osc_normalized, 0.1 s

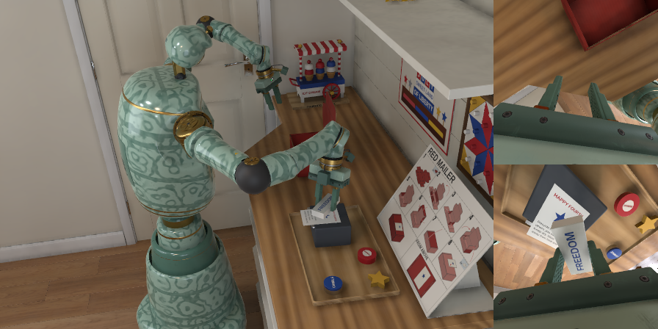R 403 -465 150, -17 -15 -97, 61 -79 1, 39. L 470 184 181, 20 -14 -97, -81 -59 -9, 45. Base. Camera -99 -1594 1072, 20 82 -53, 96 -28 -8

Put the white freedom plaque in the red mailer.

[0.043, 0.158, -0.001, -0.001, 0.000, 0.073, 0.47, 0.000, 0.000, 0.000, 0.000, 0.000, 0.000, 0.19, 0.000, 0.000, 0.000]
